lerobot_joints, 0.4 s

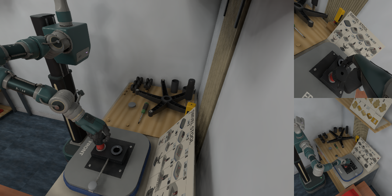R joints 30 102 -55 113 82 -27 12, 425 -426 879, -1 0 -100, 99 14 -1, 45, tips 14 16 124, 24 77 125, 5 75 125, -10 42 56, -22 42 51. Torso joints 666. Base. Camera 741 -842 1429, -20 80 -57, 97 25 2
{"j1.pos": 29.8, "j2.pos": 102.3, "j3.pos": -55.2, "j4.pos": 112.8, "j5.pos": 82.1, "j6.pos": -26.9, "j7.pos": 12.4, "grip.pos": 47, "thumb_x.pos": 14.4, "thumb_y.pos": 16.1, "thumb_z.pos": 124.4, "index_x.pos": 23.5, "index_y.pos": 76.8, "index_z.pos": 125.2, "middle_x.pos": 5.2, "middle_y.pos": 75.5, "middle_z.pos": 125.3, "ring_x.pos": -10.4, "ring_y.pos": 42.3, "ring_z.pos": 56.1, "little_x.pos": -22.1, "little_y.pos": 42.1, "little_z.pos": 50.9, "t1.pos": 666.4, "forward.pos": 0.0, "left.pos": 0.0, "turn_left.pos": 0.0}

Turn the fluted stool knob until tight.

{"j1.pos": 46.9, "j2.pos": 98.0, "j3.pos": -68.5, "j4.pos": 121.1, "j5.pos": 47.1, "j6.pos": -48.0, "j7.pos": 66.6, "grip.pos": 31, "thumb_x.pos": 20.1, "thumb_y.pos": 57.8, "thumb_z.pos": 110.4, "index_x.pos": 22.0, "index_y.pos": 55.6, "index_z.pos": 120.3, "middle_x.pos": 5.1, "middle_y.pos": 54.7, "middle_z.pos": 118.4, "ring_x.pos": -10.1, "ring_y.pos": 42.1, "ring_z.pos": 56.4, "little_x.pos": -21.6, "little_y.pos": 41.7, "little_z.pos": 51.1, "t1.pos": 667.3, "forward.pos": -0.1, "left.pos": -0.1, "turn_left.pos": 0.0}
